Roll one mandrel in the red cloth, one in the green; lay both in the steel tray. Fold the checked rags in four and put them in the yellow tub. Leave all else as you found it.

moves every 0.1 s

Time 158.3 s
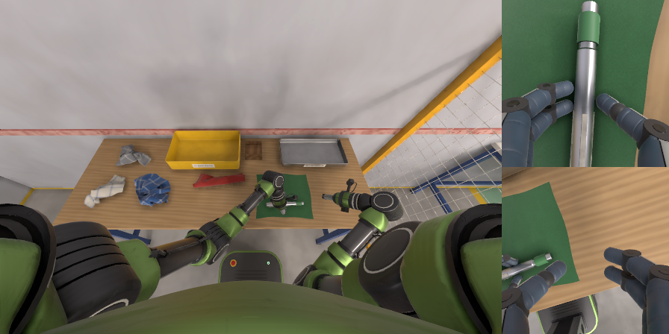C558 R595679320504593537597505477041t500470646i512529647m488528647e549654239 L546714327536592517502517401027t500522644i512477647m488478646e469649271 E500558

Lt500509501m500494500
Lt500508502
R499500499 L499498499t500508502i500498500m500499501
R499502499 L498494499t500508502
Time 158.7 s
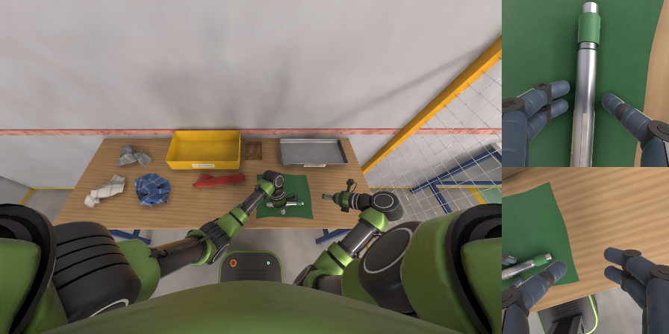C558 R595679320504593537597505477041t500470646i512529647m488528647e549654239 L546713327536592516502517401038t500529645i512474647m488473646e469649271 E500558

R499505499 L497488498t500509501i500498500m500498500
R499508499 L497481499t500504500
R498510499 L496479498500498500500t500498499i500498500m500498500
R498512499 L494482498498495501500t500496499
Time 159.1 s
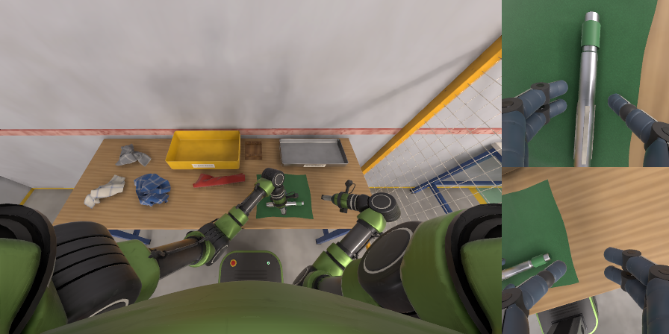C558 R595682320504593538597505477041t500470646i512529647m488528647e549654238 L545707327535592517503517401044t500533646i512472647m488472646e468649270 E500558

R498513498 L492486496497490501500
R497512498499501500500 L491489496495485502500t500498500
R496512497498501500500 L489492494494482502500
R495511496 L487493492494480502500
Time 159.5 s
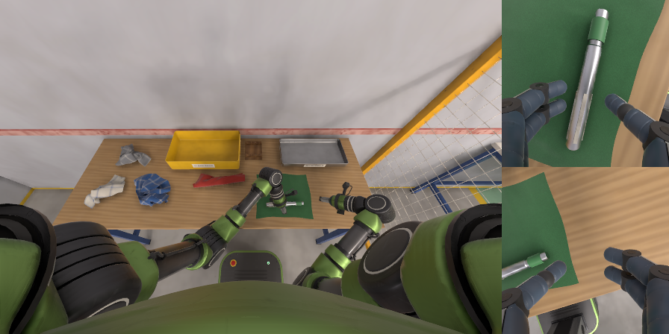C558 R594686320504593536597505476041t500470646i512529647m488528647e548654237 L542704325530594517521511403042t500530645i512471647m488471647e466650268 E500558

R494511495498500500500 L485495491494480502500
R492511494 L485495491494480502500
R491511493498501500500 L484496491493480502500
R490511493 L484496490493480502500
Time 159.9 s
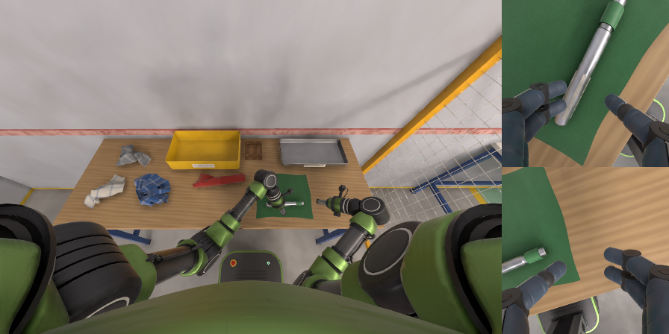C558 R592691318504594534597504475041t500470646i512529647m488528647e546654235 L537703323524596516543504410042t500530645i512471647m488471647e462652264 E500558

R490510494499501501500 L484497491494480502500
R490510494499500501500 L485498491494480502500
R490510494498500501500 L487499493494480502500
R490510494 L488499493495480502500
